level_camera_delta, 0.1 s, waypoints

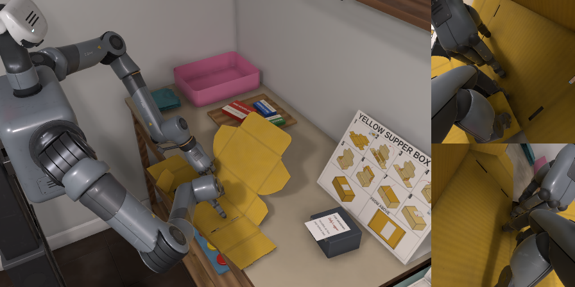R -55 1107 1110, 35 93 12, -26 -3 96, 73, tips 17 -14 121, 29 107 123, 6 44 75, -13 40 67. L -106 1088 1239, 18 91 38, -59 -21 78, 9, tips 17 -41 119, 27 -81 129, 6 -50 126, -13 -49 121. Base. Camera 1123, -4 61 79, 100 6 0

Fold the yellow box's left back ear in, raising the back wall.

R504517496501500502485t506505502i500499499m500500500r500500500 L498518502498500501491t503489496i501486498m500512493r500500500 B500500500
